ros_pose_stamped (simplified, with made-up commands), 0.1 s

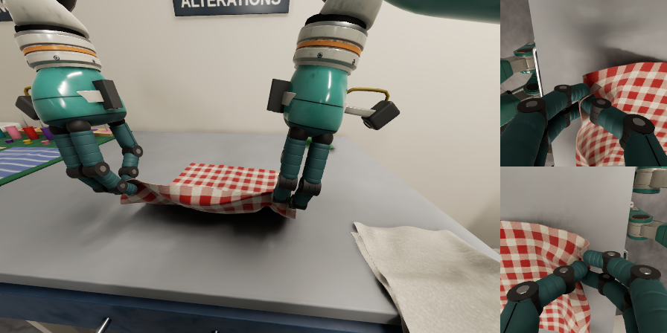R 377 -20 852, -9 15 -98, -100 -1 9, 0, tips 0 -5 142, 12 8 145, -12 3 144. L 378 214 852, -10 -14 -99, 100 -1 -10, 0, tips 0 4 145, 12 -2 146, -12 -4 148. Base. Head 6 28. Camera 193 9 991, 87 9 -48, 10 -100 0
right_pose: {position: {x: 0.3765, y: -0.0202, z: 0.8520}, orientation: {x: -0.706, y: 0.703, z: 0.085, w: 0.022}}
right_gripper: {position: 0.0000}
right_thumb: {thumb_x: 0.0000, thumb_y: -0.0046, thumb_z: 0.1423}
right_index: {index_x: 0.0115, index_y: 0.0076, index_z: 0.1446}
right_middle: {middle_x: -0.0115, middle_y: 0.0032, middle_z: 0.1437}
left_pose: {position: {x: 0.3779, y: 0.2144, z: 0.8519}, orientation: {x: 0.704, y: 0.705, z: -0.084, w: 0.016}}
left_gripper: {position: 0.0000}
left_thumb: {thumb_x: 0.0000, thumb_y: 0.0042, thumb_z: 0.1454}
left_index: {index_x: 0.0115, index_y: -0.0022, index_z: 0.1463}
left_middle: {middle_x: -0.0115, middle_y: -0.0041, middle_z: 0.1476}
base: {forward: 0.0000, left: 0.0000, turn_left: 0.000}
head: {pan: 0.099, tilt: 0.497}

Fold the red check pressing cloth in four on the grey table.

right_pose: {position: {x: 0.3696, y: -0.0204, z: 0.8472}, orientation: {x: -0.706, y: 0.701, z: 0.099, w: 0.010}}
right_thumb: {thumb_x: 0.0000, thumb_y: 0.0143, thumb_z: 0.1304}
right_index: {index_x: 0.0115, index_y: -0.0089, index_z: 0.1373}
right_middle: {middle_x: -0.0115, middle_y: -0.0088, middle_z: 0.1368}
left_pose: {position: {x: 0.3713, y: 0.2144, z: 0.8461}, orientation: {x: 0.705, y: 0.703, z: -0.095, w: 0.006}}
left_thumb: {thumb_x: 0.0000, thumb_y: -0.0230, thumb_z: 0.1275}
left_index: {index_x: 0.0115, index_y: 0.0191, index_z: 0.1337}
left_middle: {middle_x: -0.0115, middle_y: 0.0198, middle_z: 0.1341}
base: {forward: -0.0002, left: 0.0000, turn_left: 0.000}
head: {pan: 0.098, tilt: 0.495}
